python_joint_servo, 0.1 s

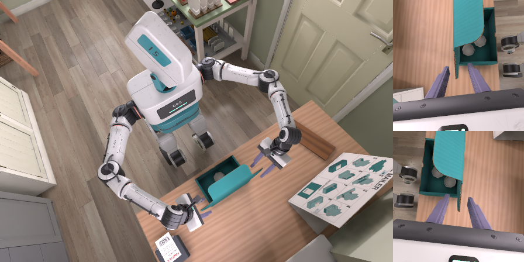R joints 108 30 -101 61 125 -81 -57, 593 -139 968, 4 43 -90, 100 -7 1, 50. L joints 102 34 -88 64 115 -85 -51, 590 157 967, 6 -42 -91, -99 -12 -1, 50. Torso joints 260. Base. Camera 682 -133 1954, -39 14 -91, 53 84 -9
right.servo_j([1.878, 0.529, -1.754, 1.064, 2.175, -1.422, -0.988])
right.gripper.move(0.050)
left.servo_j([1.775, 0.597, -1.543, 1.123, 2.001, -1.489, -0.893])
left.gripper.move(0.050)
torso.move(0.260)
base.move(0.000, 0.000, 0.000)

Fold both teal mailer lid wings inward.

right.gripper.move(0.010)
left.servo_j([1.776, 0.597, -1.543, 1.123, 2.001, -1.491, -0.893])
left.gripper.move(0.010)
